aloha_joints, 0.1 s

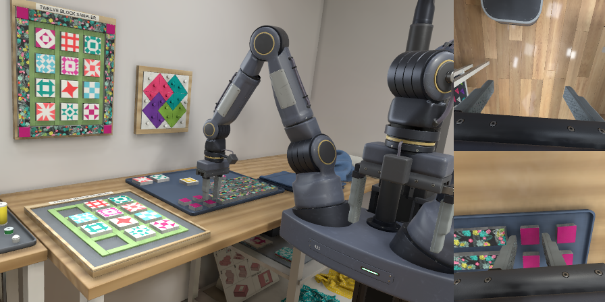R joints 12 16 -62 123 14 31 6, 174 -490 42, 0 0 -100, 100 5 0, 39. L joints -16 15 1 100 -20 72 25, 415 163 229, 0 0 -100, 0 100 0, 110. Torso joints 503. Base. Camera 955 332 421, -70 -69 -19, -71 70 9
[-0.284, 0.265, 0.023, 1.748, -0.357, 1.258, 0.440, 1.00, 0.208, 0.273, -1.080, 2.149, 0.248, 0.536, 0.096, 0.35, 0.503, 0.000, 0.000, 0.000]

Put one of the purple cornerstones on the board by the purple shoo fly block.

[-0.284, 0.265, 0.023, 1.748, -0.357, 1.258, 0.440, 1.00, 0.212, 0.275, -1.078, 2.146, 0.250, 0.540, 0.096, 0.35, 0.503, 0.000, 0.000, 0.000]
